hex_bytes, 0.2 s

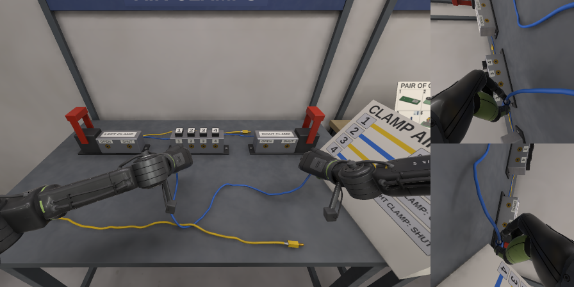R 329 443 440, 53 64 56, -74 3 67, 2, tips 16 36 124, 19 61 126, 7 45 63, -10 43 56, -22 42 51. L -139 444 465, -44 65 62, -83 -3 -56, 4, tips 13 -31 125, 17 -55 126, 7 -45 63, -10 -43 56, -22 -42 51. Base. Head 0 37. Camera 532, 0 61 79, 100 0 0

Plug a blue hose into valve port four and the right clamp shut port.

74B91086B69E8036DBFFF8008008008008008008008008008008008008008008007BE6687E891D7F18E0FEC800800800800800800800800800800800800800800800800800800800800
